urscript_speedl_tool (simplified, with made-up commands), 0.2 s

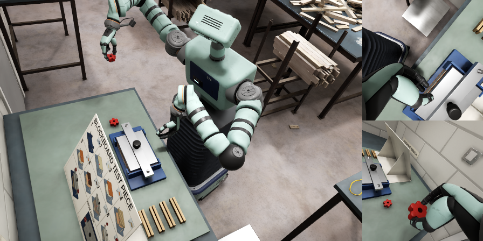R -203 737 995, 16 97 -19, -55 -7 -83, 16, tips 12 19 104, 13 58 105, 5 38 52. L 37 882 707, -77 52 -38, -50 -85 -15, 13, tips 13 -26 104, 18 -52 105, 4 -52 105. Base. Camera 1830, 10 74 67, 99 -14 0

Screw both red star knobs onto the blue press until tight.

right: speedl(in_tool([-0.002, 0.004, 0.002, 0.00, 0.00, 0.00]), a=5)
right: rq_move(253)
right: set_thumb([0.000, 0.000, 0.000])
right: set_index([0.000, 0.000, 0.000])
right: set_middle([0.000, 0.000, 0.000])
left: speedl(in_tool([0.000, 0.000, 0.004, 0.00, 0.00, 0.00]), a=5)
left: rq_move(213)
left: set_thumb([0.000, 0.000, 0.000])
left: set_index([0.000, 0.000, 0.000])
left: set_middle([0.000, 0.000, 0.000])
set_base([0.001, -0.001, 0.00])
